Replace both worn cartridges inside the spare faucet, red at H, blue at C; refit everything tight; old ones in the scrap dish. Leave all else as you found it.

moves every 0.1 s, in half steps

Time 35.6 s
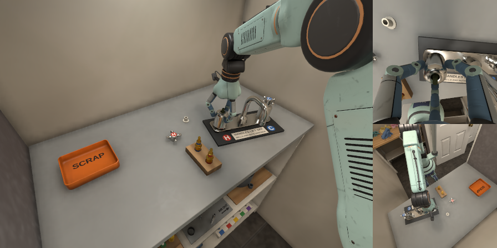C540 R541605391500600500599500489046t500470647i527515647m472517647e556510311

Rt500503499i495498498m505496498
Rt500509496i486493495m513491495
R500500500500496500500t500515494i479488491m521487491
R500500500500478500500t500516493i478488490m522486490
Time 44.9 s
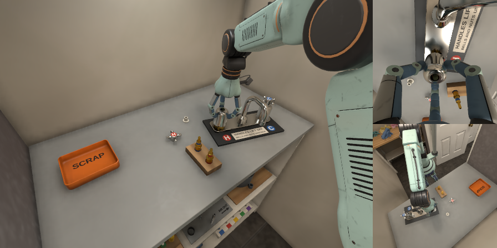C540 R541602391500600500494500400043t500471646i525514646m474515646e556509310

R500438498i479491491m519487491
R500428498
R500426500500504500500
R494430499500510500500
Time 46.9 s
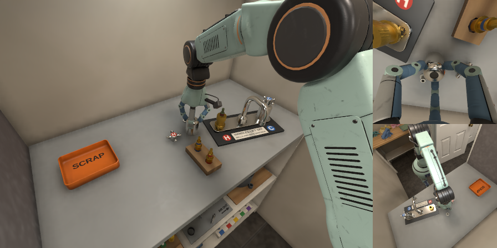C540 R513610385500600500407500464044t500470646i524515646m474516646e545513311

Rt500497500i502502500m497502500
Rt500497500i503502500m497502500
hold
Ri503502500m499500500
R500498500t500499500i503501500
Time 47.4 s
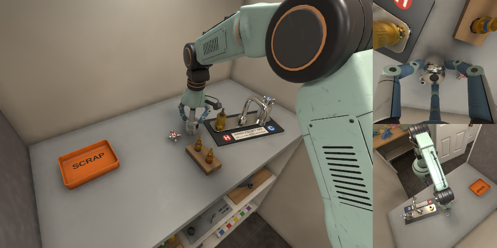C540 R514611385500600500407500464050t500466646i527517646m471518646e545514311

R500492500i503501501
R500486500t500499501m499500501
R500482500
R500478500t500499500
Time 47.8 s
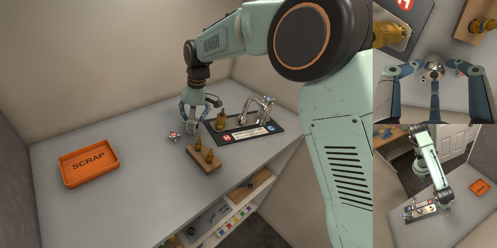C540 R514609385500600500407500463054t500465647i530518646m470518646e545513310

R500472500
R500470498
R502470500500508500500
R504472501500520500500i500499500m501499500
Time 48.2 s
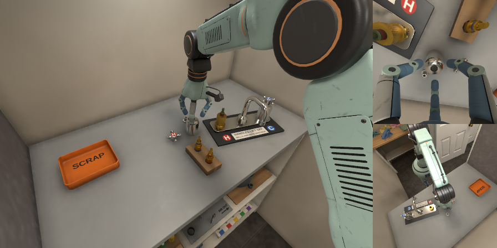C540 R514602385500600500406500466055t500465646i530518647m469518647e546511309

R508470502500538500500t500504499i494496498m507496498
R516466503500556500500t500502500i498499500m502499500
R523464505500576500500t500506499i493496498m508496498
R529464506500592500500t500499501i501500501m499501501
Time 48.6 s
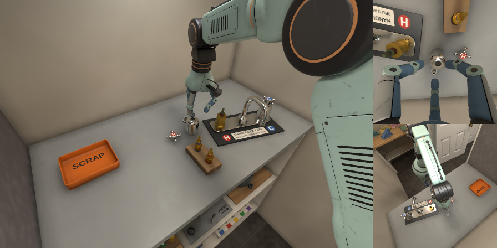C540 R517595385500600500400500506046t500468646i527516646m474515646e548509307

R531468507500602500500t500499501i502501501m498501501
R533470507500608500500m496502501
R535472508500612500500
R537472508500612500500
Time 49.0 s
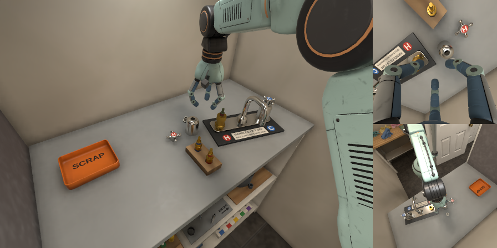C540 R523589387500600501428500569049t500467647i528516647m472516647e551507306

R539476508500610502500
R539478508500612502500
R541480509498612500500
R539484508498610500500
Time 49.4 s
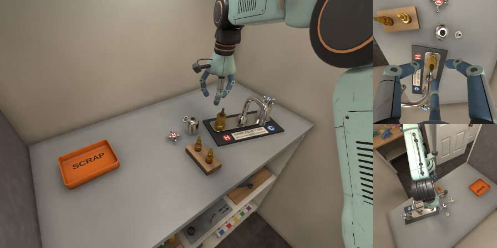C540 R533583389500600500513500599050t500467647i529516647m471517647e554506305

R535492508500612500500
R531498507500610498500
R523504505500594498500
R516508503500576500500
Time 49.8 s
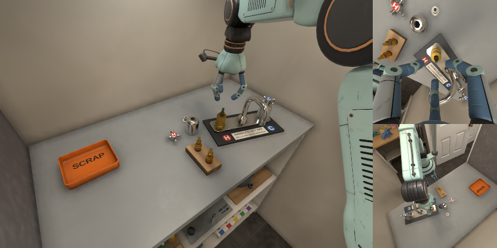C540 R540583390500600500579500561050t500467647i529516647m471517647e556506306

R510514502500558500500
R506518501500538500500
R502516500500518500500
R500510500500506500500
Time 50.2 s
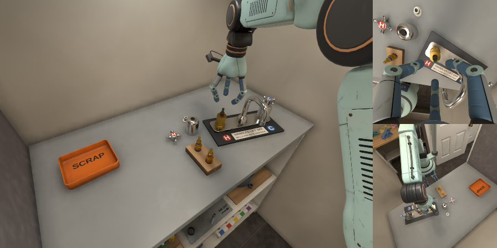C540 R541586390500600500594500533050t500467647i529516647m471517647e557506306

hold
R500502500
hold
hold
hold
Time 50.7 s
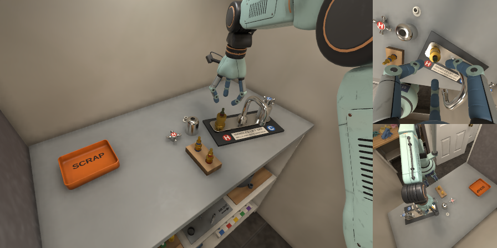C540 R541586390500600500594500533050t500467647i529516647m471517647e557506306

R500520500
R500542502
R500554502
R500558500
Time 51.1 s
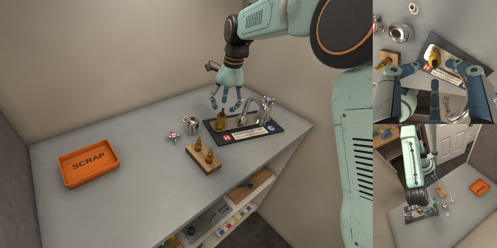C540 R541596391500600500594500533050t500467647i529516647m471517647e556508308

R500558500
R500552500
R500540500
R500524500t500506500i495497500m505497500
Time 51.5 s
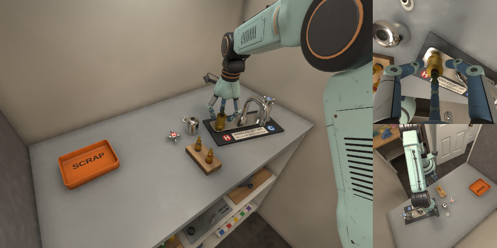C540 R541606391500600500594500533050t500467647i528516647m472517647e556510311

R500510500
R500504500t500506500m505497500
Rt500506500i495497500m505497500
Rt500506500i495497500m505497500
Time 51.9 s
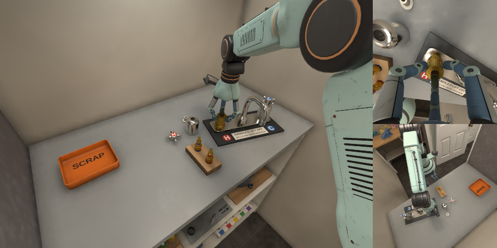C540 R541606390500600500594500533035t500475647i522513647m477513647e556510311

Rt500506500i495497500m505497500
Rt500500499i498499500m500500499
Rt500511495i488493494m513492494
Rt500520490i476486486m525486486
Rt500521490i476486485m526485485
